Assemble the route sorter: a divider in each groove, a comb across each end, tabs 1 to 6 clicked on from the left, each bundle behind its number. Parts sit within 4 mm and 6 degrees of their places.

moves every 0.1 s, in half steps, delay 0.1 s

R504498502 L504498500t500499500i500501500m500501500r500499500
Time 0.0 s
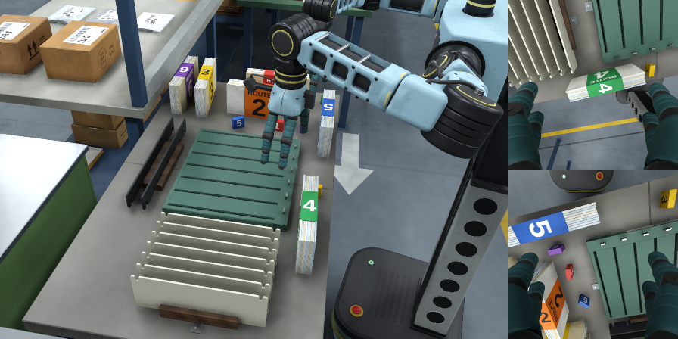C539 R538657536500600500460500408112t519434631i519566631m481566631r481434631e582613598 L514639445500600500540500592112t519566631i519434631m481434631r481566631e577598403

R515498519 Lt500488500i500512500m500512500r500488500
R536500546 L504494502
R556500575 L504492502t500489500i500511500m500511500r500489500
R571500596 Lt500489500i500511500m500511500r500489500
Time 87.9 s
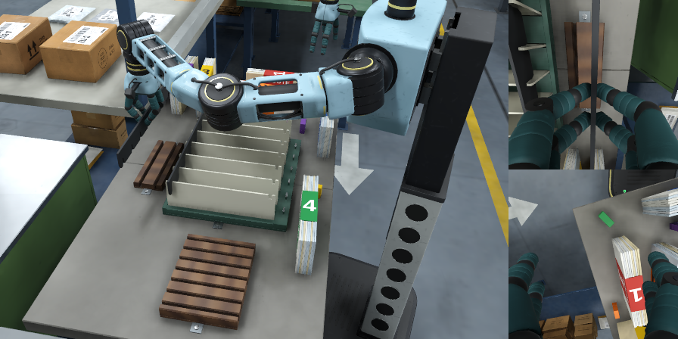C539 R556660617500600500460500408112t519434631i519566631m481566631r481434631e630613631 L429670511500600500401500515000t519508630i519493631m481492630r481508631e486627458

B494481553
L504498500 B493478562
B492476569
B492475572
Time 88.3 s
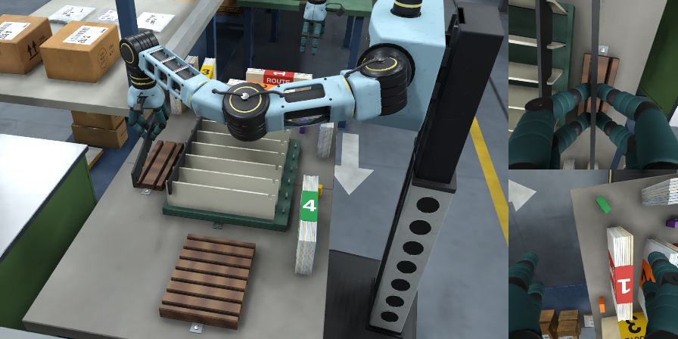C539 R544660616500600500476500403112t519434631i519566631m481566631r481434631e613613643 L437669491500600500400500498000t519508630i519493631m481492630r481508631e503627447

B492475572
B493476568
B493478562
B494481553
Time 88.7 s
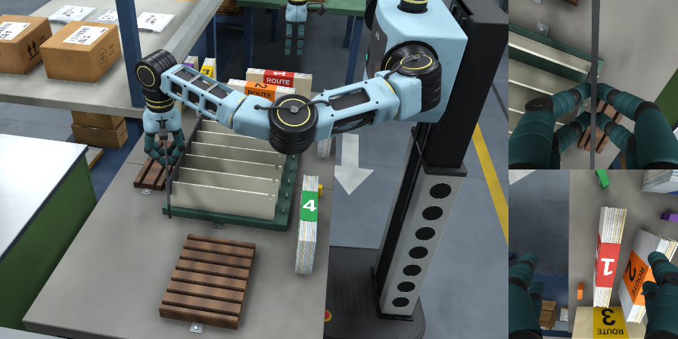C539 R529660612500600500497500400112t519434631i519566631m481566631r481434631e591613653 L451669467500600500403500477000t519508630i519493631m481492630r481508631e524627439

B495485541
B497490527
B499496513
hold
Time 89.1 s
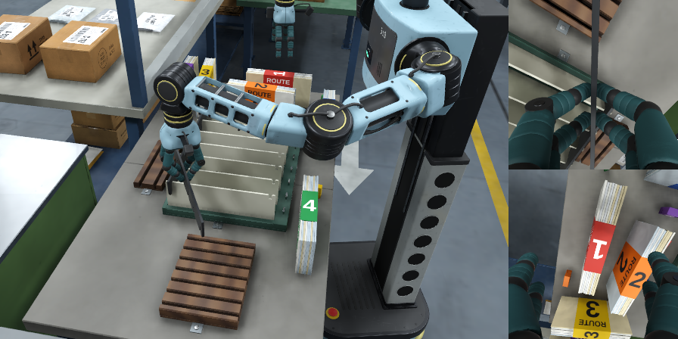C539 R521660609500600500508500400112t519434631i519566631m481566631r481434631e581613655 L460669457500600500406500467000t519508630i519493631m481492630r481508631e534627436

hold
hold
hold
L531498522500508500500
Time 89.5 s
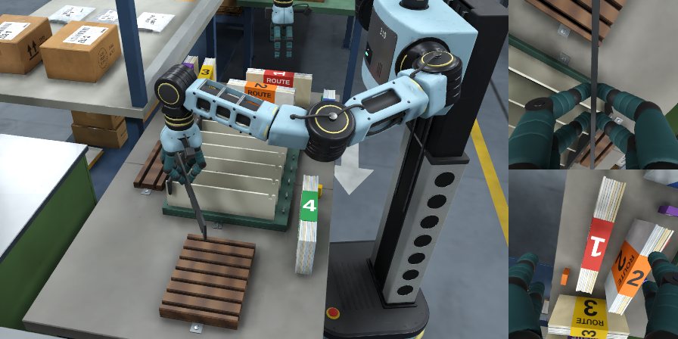C539 R521660609500600500508500400112t519434631i519566631m481566631r481434631e582613655 L460670456500600500406500466000t519508630i519493631m481492630r481508631e533627436

L558498543500514500500
L585500561500522500500
L598498569500526498500
L606498576500528498500e528512465
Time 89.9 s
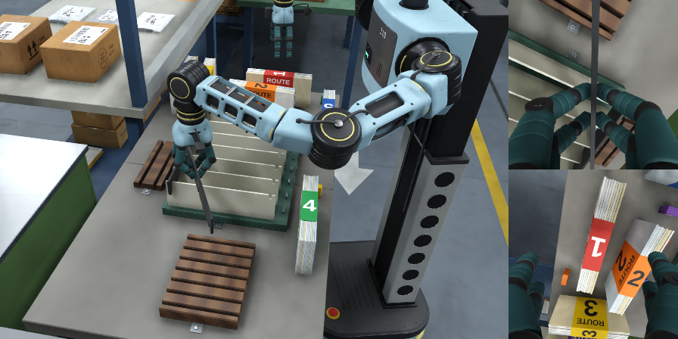C539 R521660609500600500508500400112t519434631i519566631m481566631r481434631e582613655 L469670463499600499403499475000t519508630i519493631m481492630r481508631e538630430

L608500578500528496500e524500469
L608500580502528496500e517486473
L608500578502528496500e511492485
L608500578502528496500e506498492
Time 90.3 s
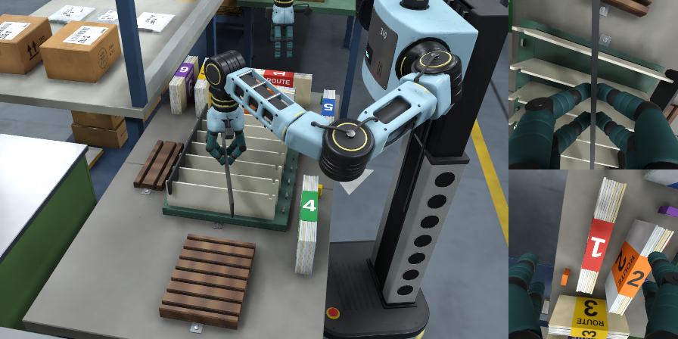C539 R521660609500600500508500400112t519434631i519566631m481566631r481434631e581613655 L487669477499600499400499491000t519508630i519493631m481492630r481508631e542630425

L608502578502530496500e500494498
L608506578500534496500e494490504
L604510576500536496500e487496513
L595522567500526496500e487508517
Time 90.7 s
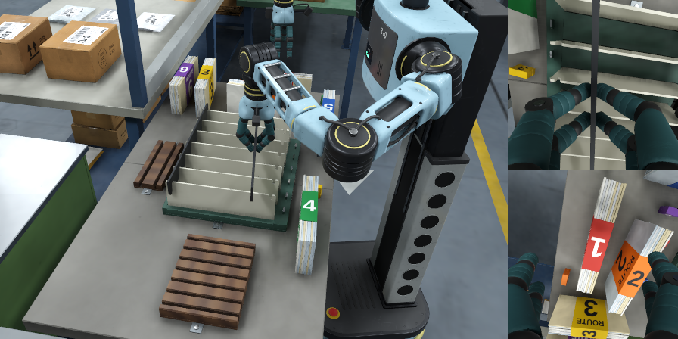C539 R521660609500600500508500400112t519434631i519566631m481566631r481434631e581613655 L504670490500600499400500509000t519508630i519493631m481492630r481508631e541629425

L577532556502514496500
L552526535
L527514517
hold
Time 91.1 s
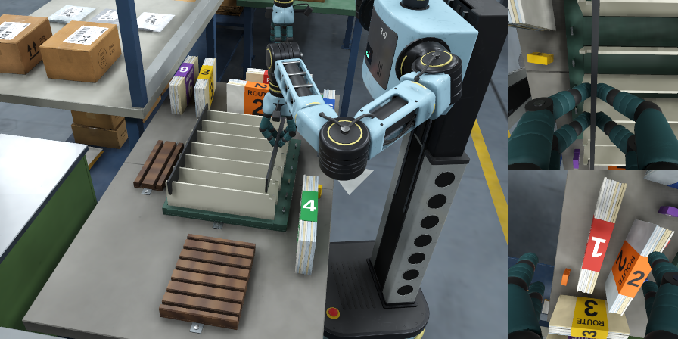C539 R521660609500600500508500400112t519434631i519566631m481566631r481434631e581613655 L516675499501600499402501518000t519508630i519493631m481492630r481508631e540631428

hold
hold
L502516496
L502532494500498500500
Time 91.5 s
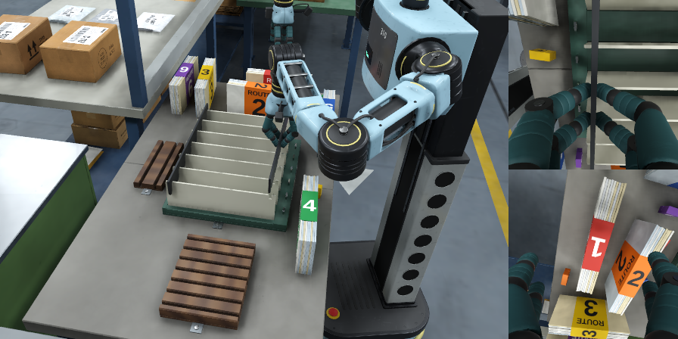C539 R521660609500600500508500400112t519434631i519566631m481566631r481434631e581613655 L517675500501600500402502518000t519508630i519493631m481492630r481508631e540631428

L502540494
L502538494
L502534496
L502528498
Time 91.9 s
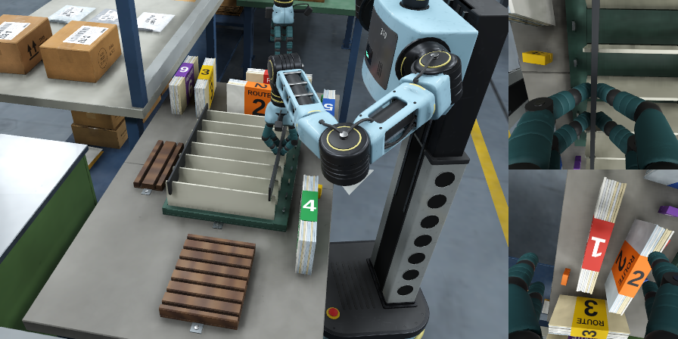C539 R521660609500600500508500400112t519434631i519566631m481566631r481434631e581613655 L517682499502600500401502517000t519508630i519493631m481492630r481508631e541634427

L502524498
L502522498
hold
hold
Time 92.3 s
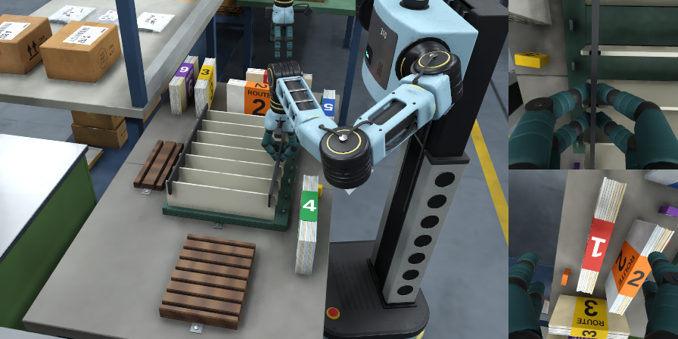C539 R521660609500600500508500400112t519434631i519566631m481566631r481434631e581613655 L517686499502600500401502517000t519508630i519493631m481492630r481508631e542636427

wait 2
L502500500t500494497i500511495m500511495r500489495
Lt500501500i500501500m500499500r500499500
Lt500502500i500498500m500498500r500502500
Lt500504500i500496500m500496500r500504500
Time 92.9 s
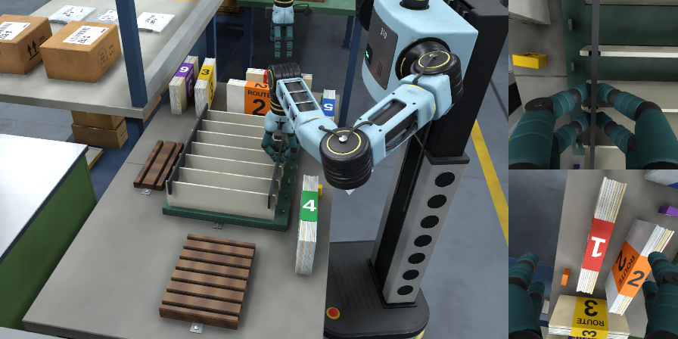C539 R521660609500600500508500400112t519434631i519566631m481566631r481434631e581613655 L517687499502600500401502517001t519509630i519492631m481491631r481509631e542636427

L502500498t500504500i500496500m500496500r500504500
hold
Li500496500m500497500r500504500
Lt500501501m500497500
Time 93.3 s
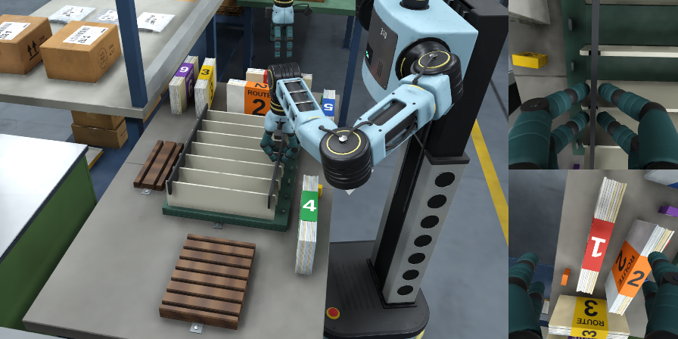C539 R521660609500600500508500400112t519434631i519566631m481566631r481434631e581613655 L517687499502600500401502517009t519514630i519488631m481487631r481513631e542636427

L502486498t500501501i500497500
L502464498
L507450482t500512500i500488500m500488500r500512500
L515448453t500517500i500483500m500483500r500517500
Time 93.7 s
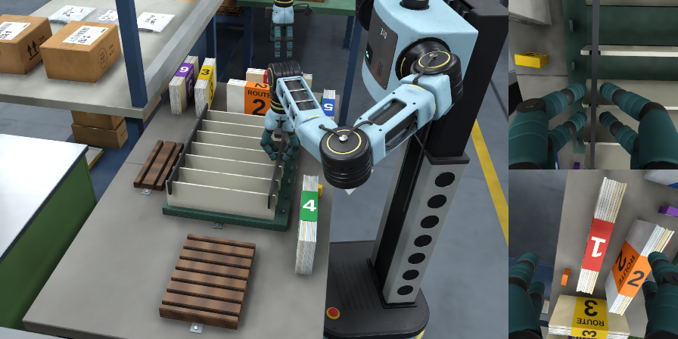C539 R521660609500600500508500400112t519434631i519566631m481566631r481434631e581613655 L517683499501600500401501517014t519515631i519485631m481485631r481515631e542634427

L524458417
L532472388t500509500
L537484370500498500500
L539494364
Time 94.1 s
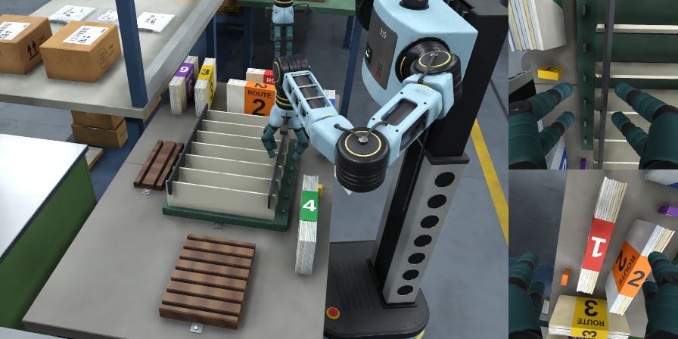C539 R521660609500600500508500400112t519434631i519566631m481566631r481434631e581613655 L520677485501600500401501517046t519531631i519469631m481469631r481531631e555629414

L541498362
L539498362
L539500366500500500500
L537500376
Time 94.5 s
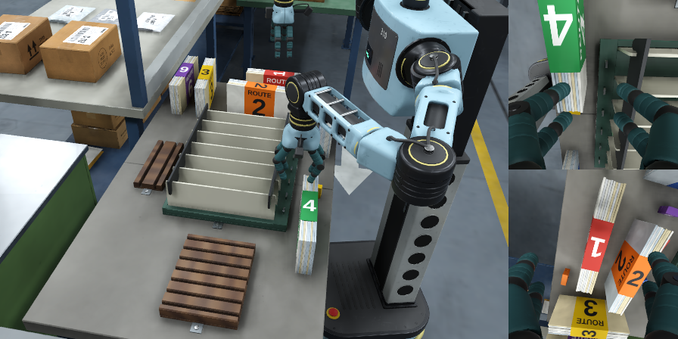C539 R521660609500600500508500400112t519434631i519566631m481566631r481434631e581613655 L527676462501600501401500516047t519532631i519468631m481468631r481532631e579621402

L531500404498498502500
L517498443
L507498476498500500500
hold
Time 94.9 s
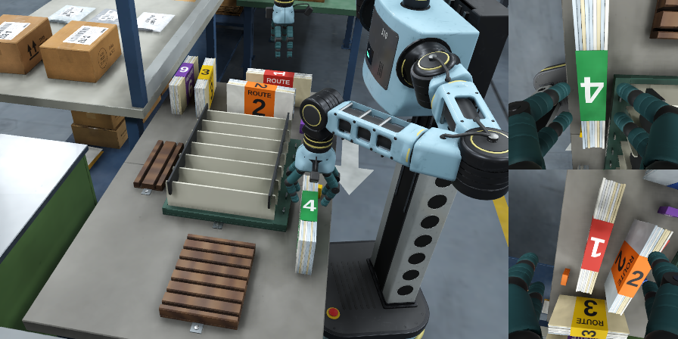C539 R521660609500600500508500400112t519434631i519566631m481566631r481434631e581613655 L531676447500600500401499516047t519532631i519468631m481468631r481532631e592616400

hold
hold
hold
hold
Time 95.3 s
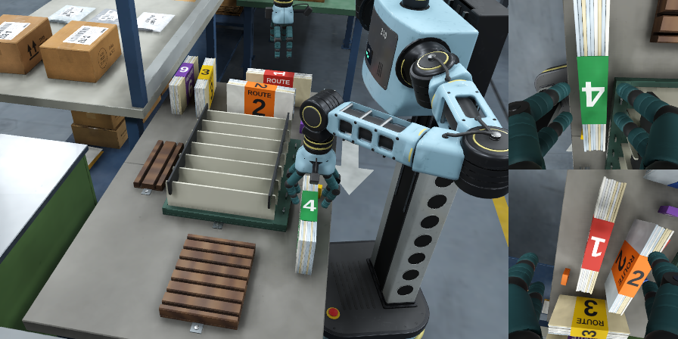C539 R521660609500600500508500400112t519434631i519566631m481566631r481434631e581613655 L531676446500600500401500516047t519532631i519468631m481468631r481532631e592616400

L502514500500496500500
L502528500500494500500
L502544500
L502550500
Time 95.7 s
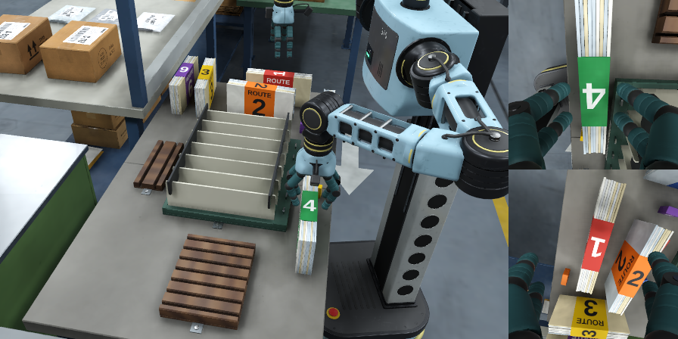C539 R521660609500600500508500400112t519434631i519566631m481566631r481434631e581613655 L531679446500600500401500514047t519532631i519468631m481468631r481532631e592617400

L502538500
hold
hold
Lt500495500i500505500m500505500r500495500
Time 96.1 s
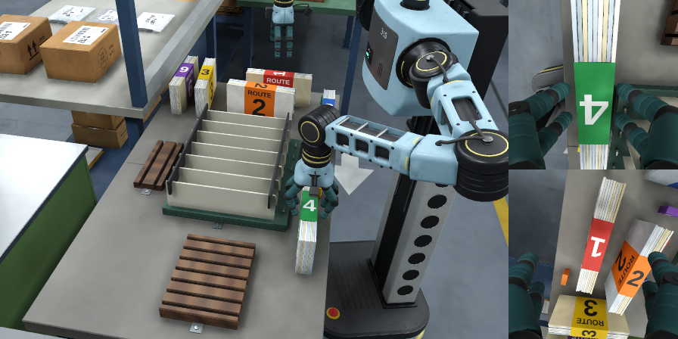C539 R521660609500600500508500400112t519434631i519566631m481566631r481434631e581613655 L531685446500600500401500514047t519532631i519468631m481468631r481532631e591618400

hold
Lt500495500i500505500r500495500
Lt500495500i500505500m500505500r500495500
Lt500495500i500505500m500505500r500495500
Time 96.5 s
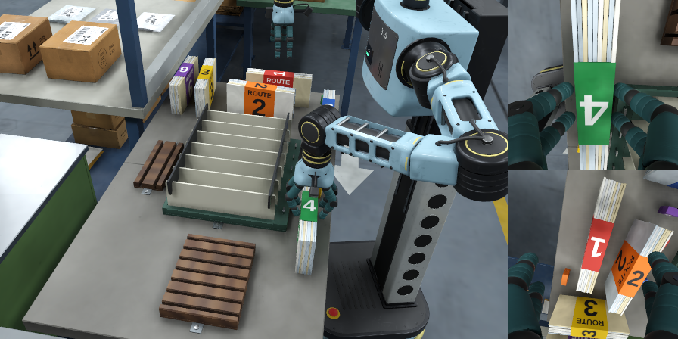C539 R521660609500600500508500400112t519434631i519566631m481566631r481434631e581613655 L531685446500600500401500513038t519527631i519472631m481472631r481528631e591618400

Lt500499500i500501500m500502500r500499500
Lt500492498i500512497m500511497r500488497
Lt500485495i500523492m500522493r500478492
Lt500483494i500525490m500524491r500475490
Lt500487495i500521492m500520493r500480492
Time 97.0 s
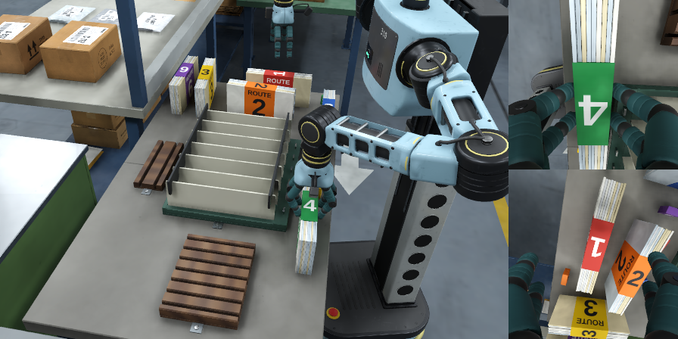C539 R521660609500600500508500400112t519434631i519566631m481566631r481434631e581613655 L531685446500600500401500513030t519523631i519477631m481477631r481523630e591618400

Lt500489496i500518494m500517494r500483494
L502492500t500490497i500516495m500515495r500485495
L504486498t500491497
L515480491500502502500t500490497
L527482483500506502500r500484495
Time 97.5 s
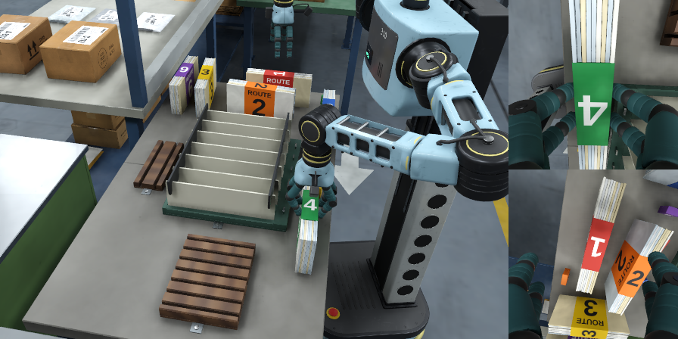C539 R521660609500600500508500400112t519434631i519566631m481566631r481434631e581613655 L532684446500600500401500514030t519523630i519477631m481476631r481523630e592617400

L533496480500508500500t500489497i500517494m500516495r500483495
L531512480
L521516487500504498500
L510510493
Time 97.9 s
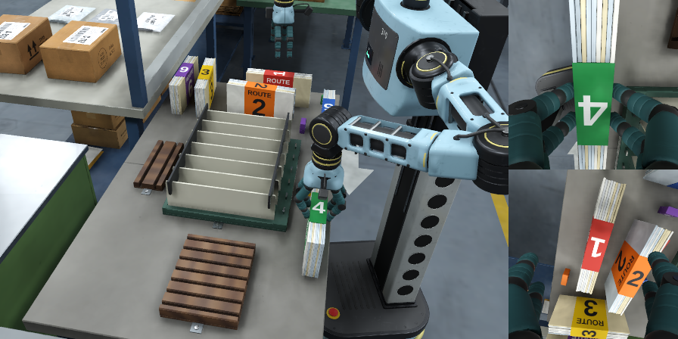C539 R521660609500600500508500400112t519434631i519566631m481566631r481434631e581613655 L536684443500600500401500517030t519523630i519477631m481477631r481523631e598613401

hold
hold
hold
hold
hold
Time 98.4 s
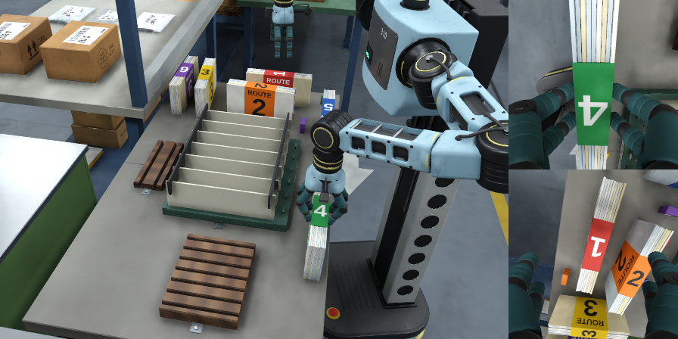C539 R521660609500600500508500400112t519434631i519566631m481566631r481434631e581613655 L537685442500600500402500518030t519523630i519477631m481477631r481523631e599613401

L502498502
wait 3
L502500502t500492498i500513496m500512496r500487496
Lt500497499i500504499m500504499r500496499
Lt500501500i500499500m500499500r500501500
Lt500503500i500497500m500497500r500503500
Lt500505500i500495500m500495500r500505500
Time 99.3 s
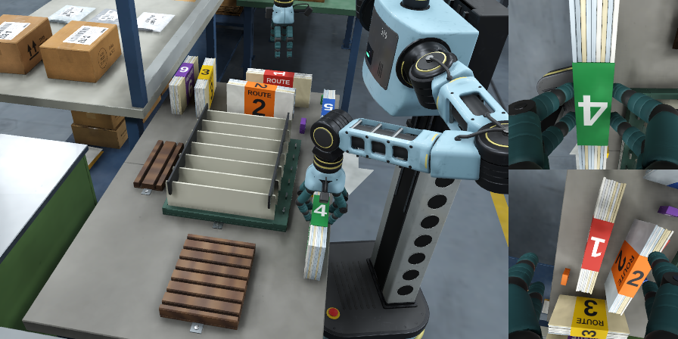C539 R521660609500600500508500400112t519434631i519566631m481566631r481434631e581613655 L537685442500600500402500518033t519525630i519475631m481475631r481525631e598613401

Li500496500m500496500
Lt500502500
Lt500501500i500498500m500498500r500502500
Lt500501500
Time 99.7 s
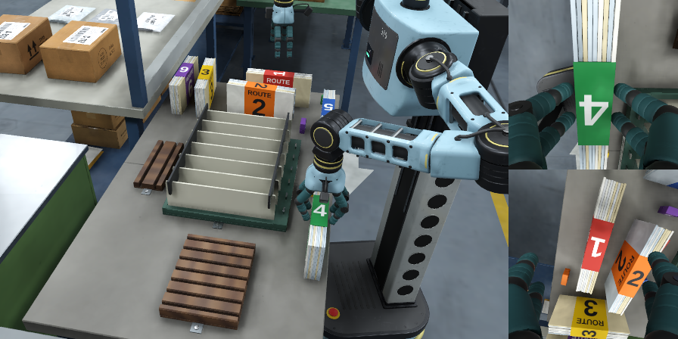C539 R521660609500600500508500400112t519434631i519566631m481566631r481434631e581613655 L537685442500600500402500518042t519529630i519471631m481471631r481529631e598613401

hold
L502496500i500499500
L502476500
L500454502t500503500i500497500m500497500r500503500
L489444519500502502500
L474450543
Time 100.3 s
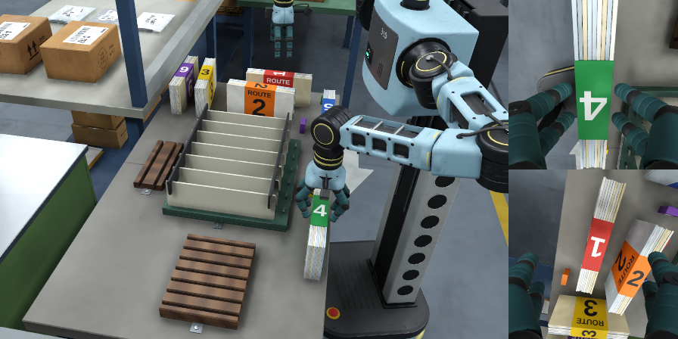C539 R521660609500600500508500400112t519434631i519566631m481566631r481434631e581613655 L536681443500600500402500518045t519531630i519469631m481470631r481530631e598613401

L456466576500504500500
L445484601500506500500e367554511
L448494621500508500500
L459498634500508500500
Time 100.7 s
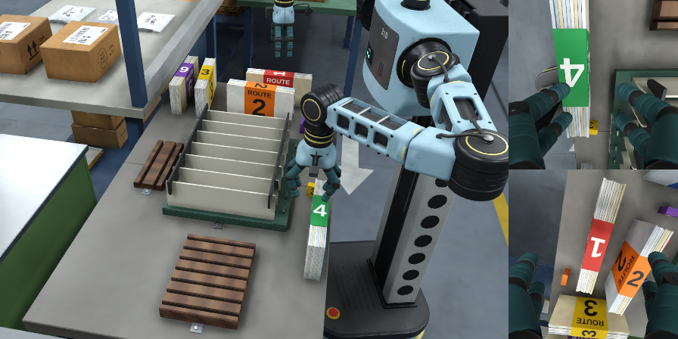C539 R521660609500600500508500400112t519434631i519566631m481566631r481434631e581613655 L529675456500600500402500520048t519532630i519468631m481468631r481532631e579621402

L475498639500508500500
L485498641500508502500
L489498642502510502500
L491500642502510502500e381528600
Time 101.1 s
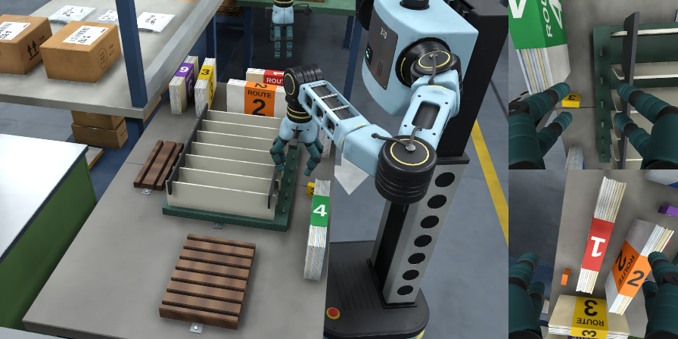C539 R521660609500600500508500400112t519434631i519566631m481566631r481434631e581613655 L524675479500600499403500525048t519532630i519468631m481468631r481532631e555629414

L493500642502510500500
L493500642502508500500
L493500642502508500500
L493498642502508502500e425492626
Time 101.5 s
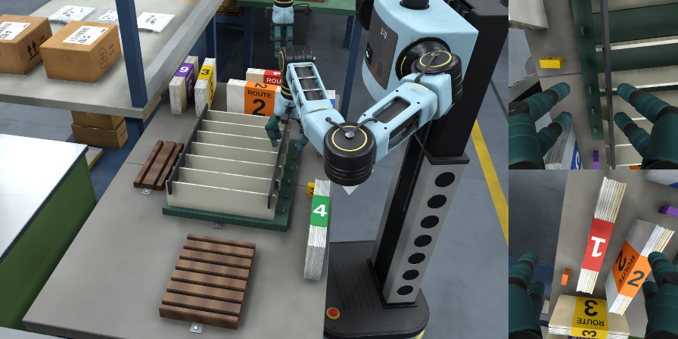C539 R521660609500600500508500400112t519434631i519566631m481566631r481434631e581613655 L521675504501600499405501530048t519532630i519468631m481468631r481532631e537633433

L493498642502508502500e435476627
L493498642502508502500
L491500640502508502500
L491500640504510502500
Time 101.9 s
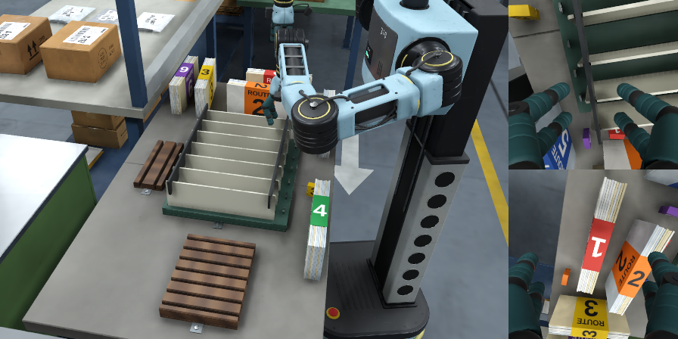C539 R521660609500600500508500400112t519434631i519566631m481566631r481434631e581613655 L520675528501600498406501535048t519532630i519468631m481468631r481532631e527629457

L491500640504510502500
L493506634504508500500
L494534612504506502500
L496568582504504502500
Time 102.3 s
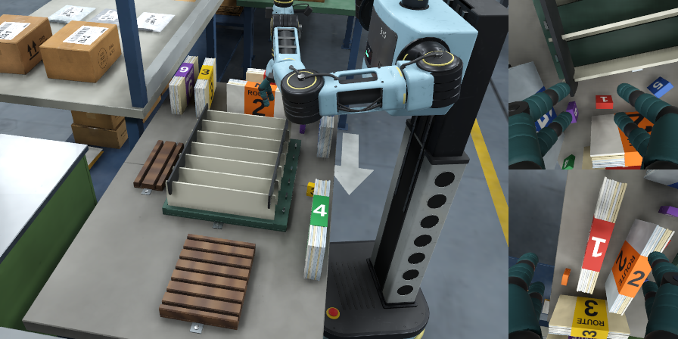C539 R521660609500600500508500400112t519434631i519566631m481566631r481434631e581613655 L518676552501600498408501539048t519532630i519468631m481468631r481532631e526628479

L496596544
L497602516
L498576500
L500542496
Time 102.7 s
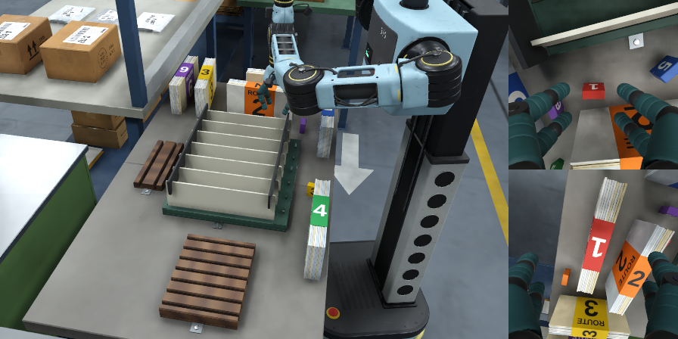C539 R521660609500600500508500400112t519434631i519566631m481566631r481434631e581613655 L517691560500600499409501541048t519532630i519468631m481468631r481532631e529634485

hold
hold
hold
hold
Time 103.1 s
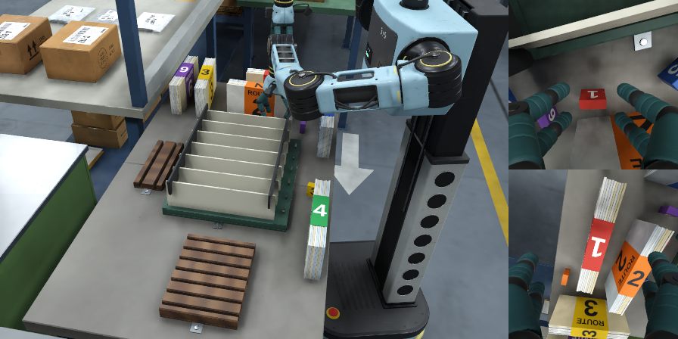C539 R521660609500600500508500400112t519434631i519566631m481566631r481434631e581613655 L517694560500600500409500541048t519532630i519468631m481468631r481532631e529635485

hold
hold
L500498496
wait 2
L502498496
hold
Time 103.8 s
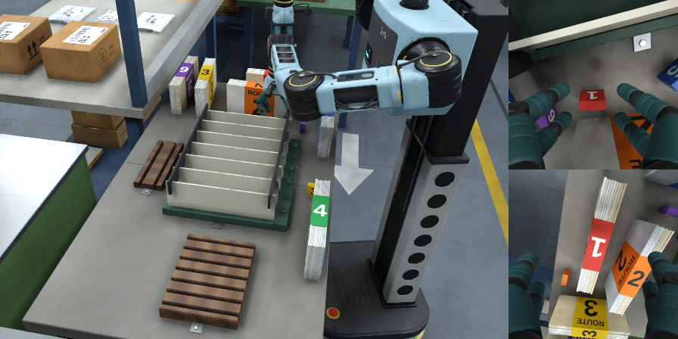C539 R521660609500600500508500400112t519434631i519566631m481566631r481434631e581613655 L517694560500600500409500541048t519532630i519468631m481468631r481532631e529635484

hold
hold
L502514498500498500500
L504528498500494500500
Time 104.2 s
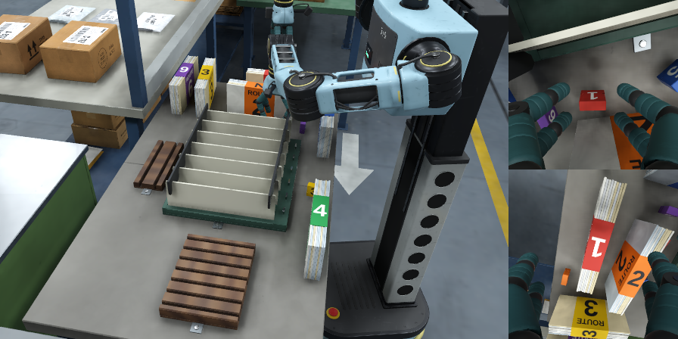C539 R521660609500600500508500400112t519434631i519566631m481566631r481434631e581613655 L517695560500600500408500540048t519532630i519468631m481468631r481532631e529635484

L504544498
L504550498
L502538498
hold
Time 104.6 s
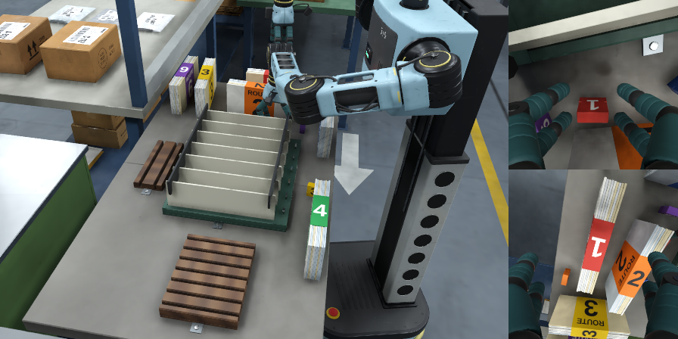C539 R521660609500600500508500400112t519434631i519566631m481566631r481434631e581613655 L517702560500600500408500538048t519532630i519468631m481468631r481532631e530638485

hold
Lt500496500i500505500m500505500r500495500
hold
Lt500496500
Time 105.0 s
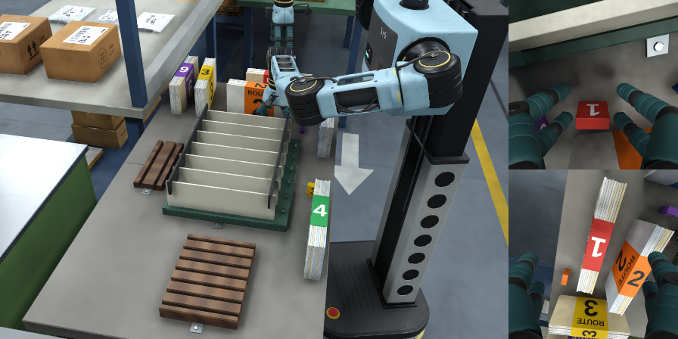C539 R521660609500600500508500400112t519434631i519566631m481566631r481434631e581613655 L517703560500600500408500538043t519530630i519470631m481470631r481530631e530639485

Lt500496500i500505500m500504500r500495500
Lt500496500m500504500
Lt500500501i500502500m500502500r500498500
Lt500495499i500509498m500509498r500491498
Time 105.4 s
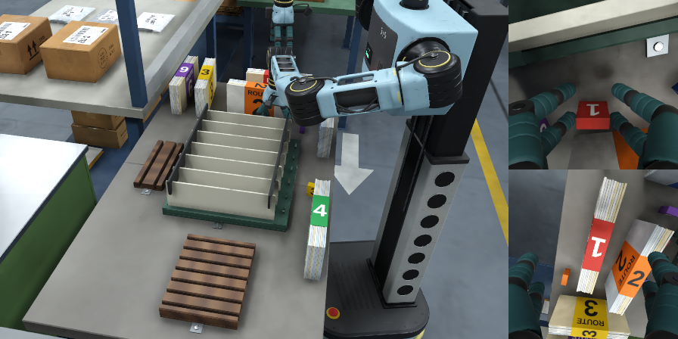C539 R521660609500600500508500400112t519434631i519566631m481566631r481434631e581613655 L517703560500600500408500538035t519526631i519475631m481474631r481526631e530639485

Lt500490497i500516495m500517495r500483495
Lt500486496i500521493m500522493r500478493
Lt500492497i500514495m500519494r500481494
Lt500507503i500489504m500500501r500500501
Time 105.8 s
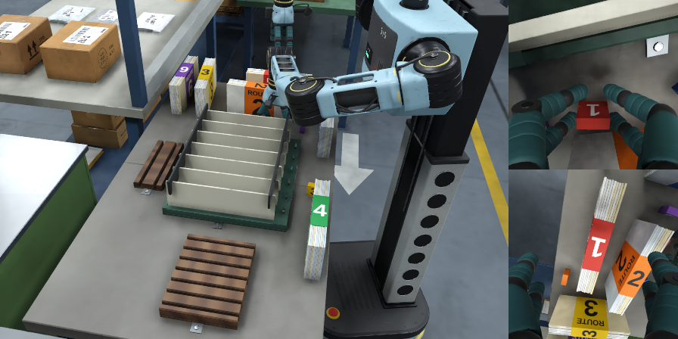C539 R521660609500600500508500400112t519434631i519566631m481566631r481434631e581613655 L517703560500600500408500538006t519515627i519492626m481476630r481524631e530639485

hold
Li500484505
L502492498
L502482498m500502500
